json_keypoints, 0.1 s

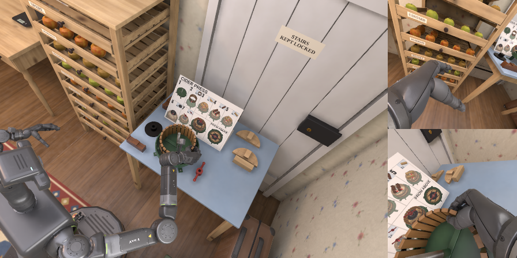R 739 -208 122, 71 42 -57, 37 -91 -20, 11, tips 15 33 124, 19 58 125, 5 61 124, -12 61 121, -28 57 109. L 282 436 22, 41 -71 -57, -86 -50 0, 96, tips 15 12 123, 21 -106 124, 4 -106 125, -13 -107 122, -28 -104 102. Base. Camera 194 -489 1225, 48 27 -83, 64 -75 13
{"right": {"points": [653.8, -257.8, 189.5, 733.4, -193.8, 124.6, 745.0, -221.9, 118.5], "thumb": [14.9, 33.3, 123.8], "index": [19.2, 58.0, 125.1], "middle": [5.0, 60.8, 124.1], "ring": [-12.3, 61.0, 121.2], "little": [-28.1, 57.2, 108.6]}, "left": {"points": [232.2, 521.6, 90.7, 231.7, 407.2, 22.3, 332.0, 465.6, 22.4], "thumb": [15.0, 12.0, 123.1], "index": [21.1, -105.6, 124.2], "middle": [4.0, -106.2, 125.3], "ring": [-12.6, -106.9, 121.5], "little": [-28.1, -104.4, 102.2]}, "base": [0.0, 0.0, 0.000]}

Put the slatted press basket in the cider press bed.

{"right": {"points": [654.0, -258.4, 188.4, 731.4, -188.8, 124.9, 747.4, -227.5, 116.4], "thumb": [14.9, 24.3, 123.8], "index": [19.2, 68.0, 125.1], "middle": [5.0, 69.8, 125.1], "ring": [-12.3, 69.0, 121.2], "little": [-28.0, 69.2, 108.6]}, "left": {"points": [232.2, 521.5, 90.9, 231.8, 407.2, 22.4, 332.1, 465.5, 22.7]}}
